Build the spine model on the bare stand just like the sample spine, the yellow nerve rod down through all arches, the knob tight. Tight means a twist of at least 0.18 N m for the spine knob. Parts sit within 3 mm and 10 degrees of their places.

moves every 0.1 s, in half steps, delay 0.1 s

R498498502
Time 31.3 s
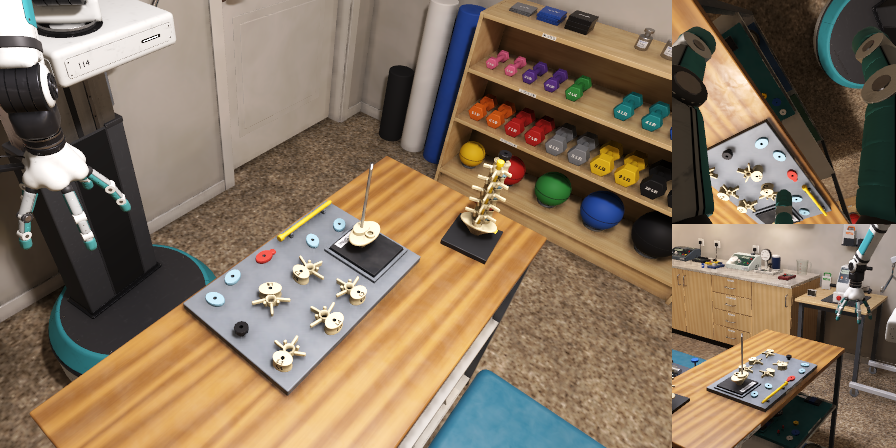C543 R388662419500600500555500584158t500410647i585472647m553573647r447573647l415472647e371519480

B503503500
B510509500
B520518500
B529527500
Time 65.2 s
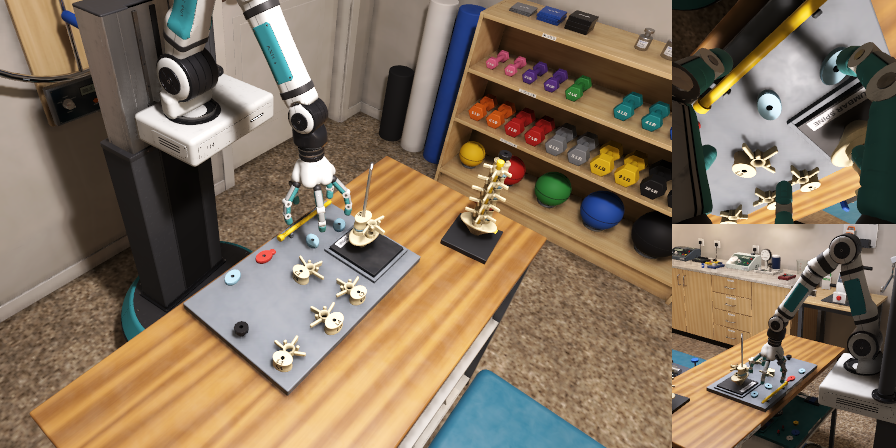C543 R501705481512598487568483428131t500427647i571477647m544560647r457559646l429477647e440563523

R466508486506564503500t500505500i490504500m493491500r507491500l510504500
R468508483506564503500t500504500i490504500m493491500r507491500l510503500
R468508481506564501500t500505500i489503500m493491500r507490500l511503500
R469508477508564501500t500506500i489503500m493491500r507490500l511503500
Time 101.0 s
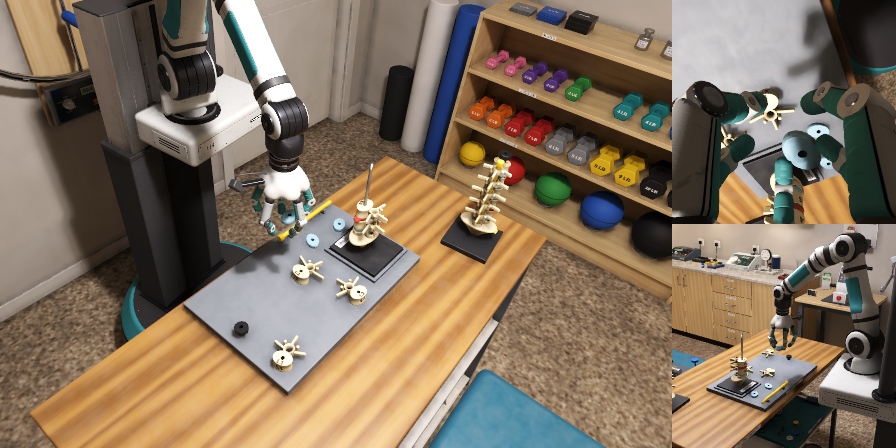C543 R484683449499600498552502586058t500464647i534489647m523531647r478530647l466489647e433563516

R579426538502508498500m495497498
R577426538502508500500m494498498r505499499
R576426536502508500500m494498498r506499499
R578428536500506500500
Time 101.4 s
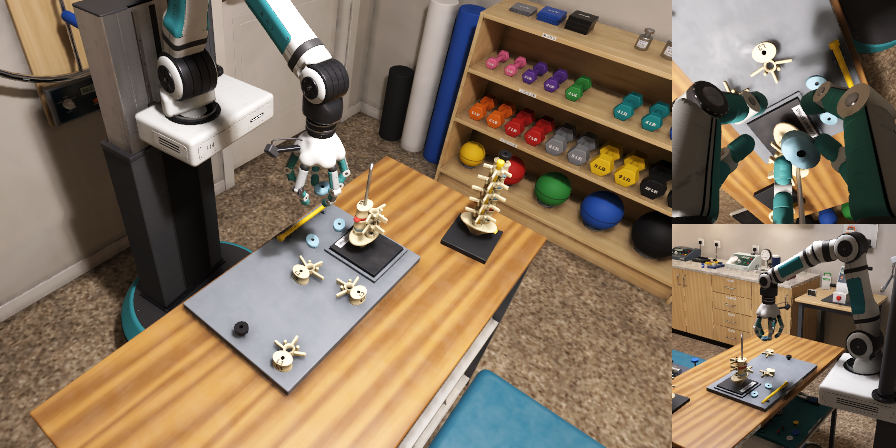C543 R501667457499600499557501582057t500464647i534489647m522529647r478529647l466489647e434562521

R576428536500506498500
R574428536502508498500
R562438531m494499499
R547454523502504500500r507499499
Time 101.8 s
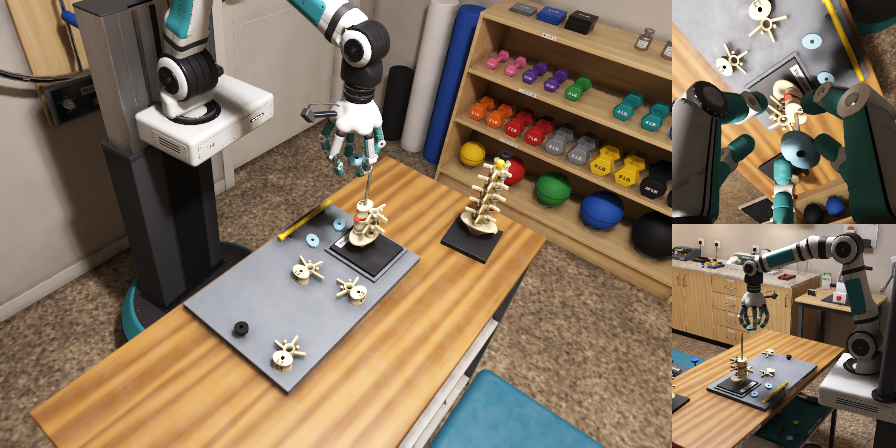C543 R518652465499600499561501579057t500464647i534489647m522529647r478529647l466489647e438563522

R526474513500504500500
Rm493500498
Rr507499498
R496498498
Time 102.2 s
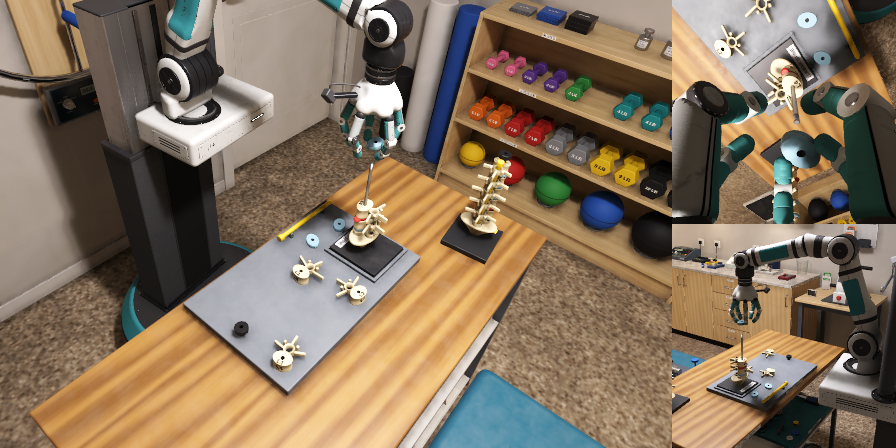C543 R526646468499600499563502577057t500464647i534489647m522529647r478529647l466489647e441564522

Rr508498498
Rr508499498
R496498498m492499499
R496498496
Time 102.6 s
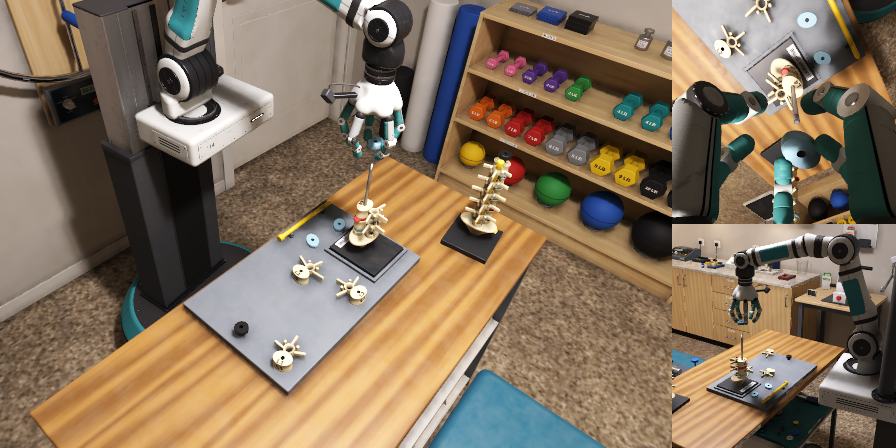C543 R525646468499600499563501577057t500464647i534489647m522529646r478529646l466489647e441564522

hold
R496498498
Rm491499499
Rr508499499
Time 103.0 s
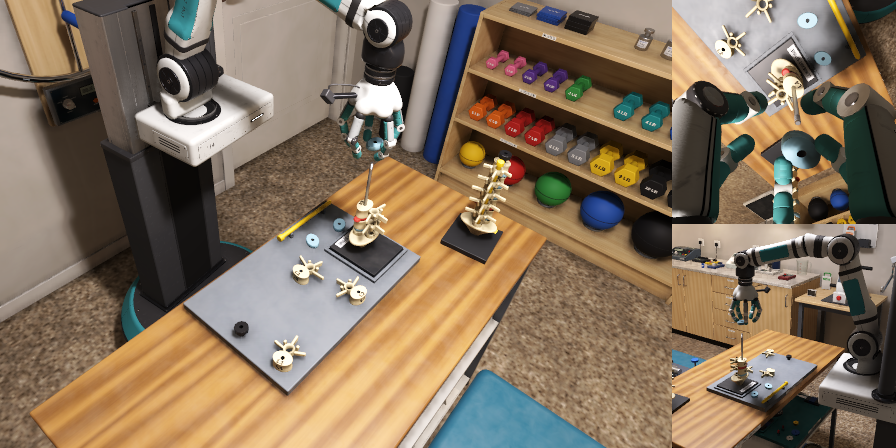C543 R525646468499600499563501577057t500464647i534489647m522529647r478529646l466489647e441564522

R496504500
R498522500502502500500
R498538500504504500500m491498498r509499498
R498544500m491498497
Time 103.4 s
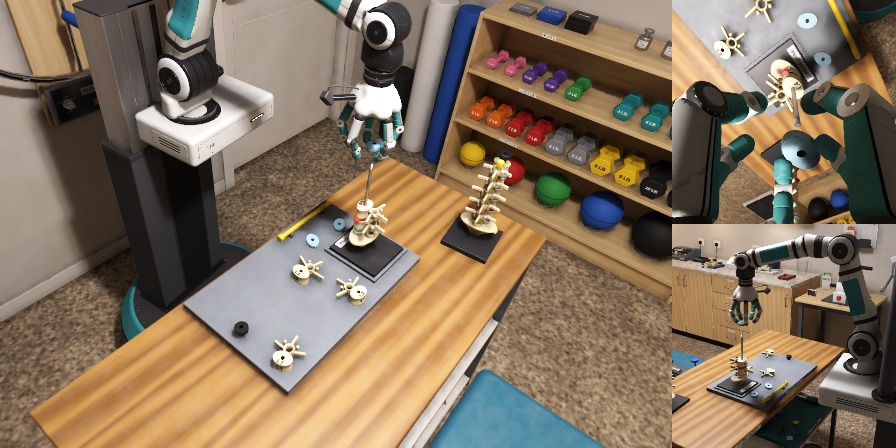C543 R525648468499600500564501577057t500464647i534489647m522530647r478529647l466489647e442564522

R496538500502502500500
R496528502
R498516500
R498510500m491499498r510499498
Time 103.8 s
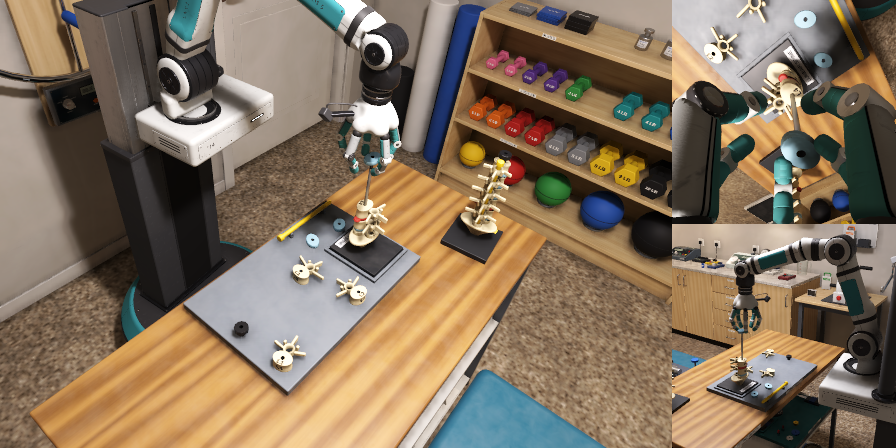C543 R525656468499600501565500576057t500464647i534489647m522529647r478529647l466489647e444565520

R498508500
hold
hold
Rm490498498
